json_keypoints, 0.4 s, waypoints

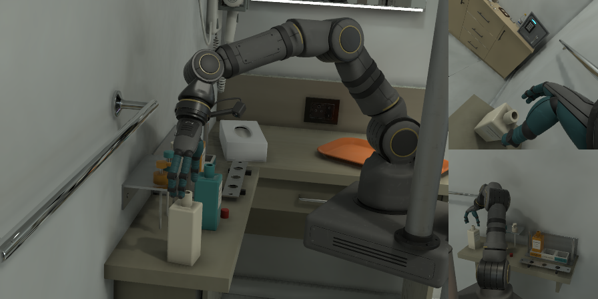R 276 488 151, 0 0 -100, -27 96 0, 71, tips 12 -3 104, 18 81 105, 3 81 105. Base. Camera -360 1397 571, 50 -81 -30, -84 -54 5
{"arm": {"points": [275.0, 488.4, 270.6, 288.1, 444.1, 150.8, 263.0, 532.1, 150.4], "thumb": [12.4, -2.8, 104.5], "index": [18.0, 81.4, 105.2], "middle": [2.9, 81.3, 105.1]}, "base": [0.0, 0.0, 0.000]}

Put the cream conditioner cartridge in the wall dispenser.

{"arm": {"points": [275.8, 488.7, 259.6, 286.7, 448.9, 139.7, 264.2, 527.7, 139.5], "thumb": [12.4, 2.2, 104.5], "index": [18.0, 75.4, 105.2], "middle": [3.9, 76.3, 105.1]}, "base": [0.0, -0.1, 0.000]}
